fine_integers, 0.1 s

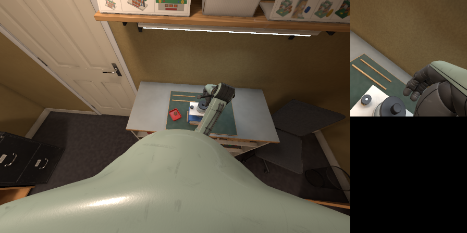R 561 -183 290, 1 0 -100, 100 -5 1, 48, tips 19 23 149, 31 90 150, 8 90 150, -13 48 80. Camera 95 2 915, 47 2 -88, 4 -100 0
56086,-18251,28988,22685,21657,48,4787,1919,2292,14876,3086,8950,15008,839,9028,14982,-1320,4845,7956

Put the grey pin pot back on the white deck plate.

54974,-18197,29979,22718,21715,15,5942,1918,1701,14875,3090,9545,15006,839,9577,14989,-1322,4881,7943
